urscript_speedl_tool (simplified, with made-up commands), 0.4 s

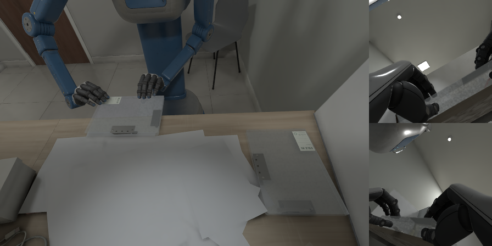R -420 595 665, 88 13 -46, 11 -99 -7, 18, tips 21 42 177, 30 81 179, 6 82 178, -18 82 173, -39 80 155. L -237 599 673, -15 8 -99, 1 100 7, 14, tips 22 -48 176, 30 -83 178, 6 -84 178, -18 -83 173, -39 -82 155. Camera 1358, -4 77 64, 100 5 0

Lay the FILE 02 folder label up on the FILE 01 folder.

right: speedl(in_tool([0.002, 0.003, -0.002, -0.02, 0.00, -0.02]), a=5)
right: rq_move(255)
right: set_thumb([0.005, 0.065, -0.023])
right: set_index([-0.002, -0.035, -0.015])
right: set_middle([0.002, -0.017, -0.009])
right: set_ring([0.002, -0.008, -0.002])
right: set_little([0.000, -0.003, 0.000])
left: speedl(in_tool([0.002, -0.004, -0.003, 0.03, 0.00, 0.01]), a=5)
left: rq_move(254)
left: set_thumb([0.000, 0.000, 0.000])
left: set_index([0.000, 0.000, 0.000])
left: set_middle([0.000, 0.000, 0.000])
left: set_ring([0.000, 0.000, 0.000])
left: set_little([0.000, 0.000, 0.000])
